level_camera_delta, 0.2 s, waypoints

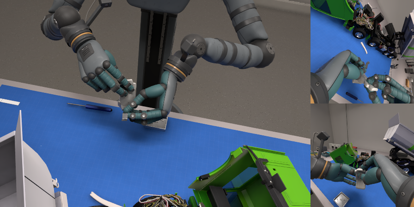R -17 581 542, 69 67 -28, 6 -44 -90, 0, tips 15 38 124, 24 52 126, 6 54 125, -10 43 56, -22 41 51. L -8 623 507, -93 27 -23, -35 -53 77, 0, tips 16 -44 123, 21 -54 126, 4 -51 124, -13 -47 122, -27 -49 109. Camera 747, 7 76 65, 100 -9 0

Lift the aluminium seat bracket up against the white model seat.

R500504499498500499500t509545470i491471483m498479486r500500500l500500500 L500500500t499462475i497535479m502514491r501503499l500500500
